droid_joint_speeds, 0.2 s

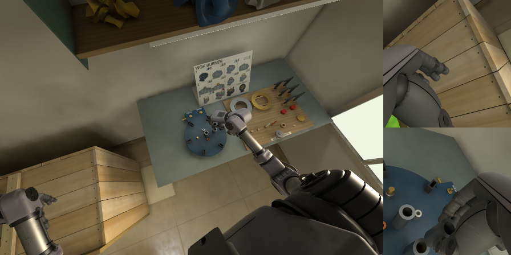R joints -10 21 106 36 -60 -25, 415 -325 141, 0 0 -100, 89 46 0, 20, tips 15 28 125, 22 63 126, 5 63 125, -12 42 56, -28 40 51. L joints 12 37 99 23 -105 0, 410 524 292, -54 22 -81, -84 -14 52, 96, tips 15 12 123, 26 -105 124, 5 -106 125, -16 -106 122, -40 -102 103. Torso joints 786. Base. Camera 208 -29 943, 31 -19 -93, -53 -85 0

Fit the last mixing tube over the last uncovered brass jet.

[0.27, -0.62, -0.03, -0.48, -0.34, -0.20, 0.95, 0.000, 0.000, 0.000, 0.000, 0.000, 0.000, 0.000, 0.000, 0.000, 0.000, 0.000, 0.000, 0.000, 0.000, 0.000, 0.00, 0.00, 0.00, 0.00, 0.00, 0.00, 0.00, 0.000, 0.000, 0.000, 0.000, 0.000, 0.000, 0.000, 0.000, 0.000, 0.000, 0.000, 0.000, 0.000, 0.000, 0.000, 0.000, 0.000, 0.000, 0.00]
